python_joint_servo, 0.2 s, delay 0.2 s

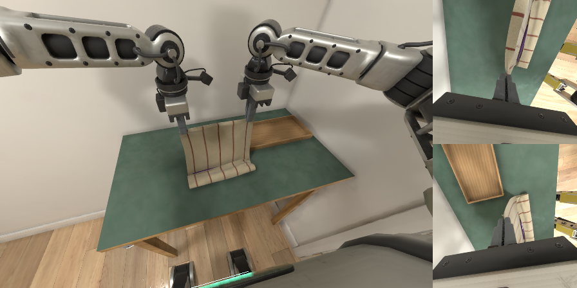R joints 92 44 -86 98 -88 95 -40, 465 -198 186, 0 0 -100, -100 -6 0, 2. L joints 107 14 -106 87 -73 80 -17, 451 15 186, 1 0 -100, -100 -6 -1, 2. Torso joints 404. Base. Head -12 48. Camera 117 -16 475, 65 -14 -74, -21 -98 0
right.servo_j([1.608, 0.771, -1.500, 1.702, -1.538, 1.665, -0.696])
right.gripper.move(0.002)
left.servo_j([1.874, 0.239, -1.848, 1.521, -1.268, 1.390, -0.298])
left.gripper.move(0.002)
torso.move(0.404)
base.move(0.000, 0.000, 0.000)
head.move(-0.209, 0.839)

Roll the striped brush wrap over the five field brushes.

right.servo_j([1.643, 0.916, -1.445, 2.008, -1.439, 1.731, -0.524])
right.gripper.move(0.000)
left.servo_j([1.952, 0.291, -1.790, 1.791, -1.208, 1.404, -0.087])
left.gripper.move(0.000)
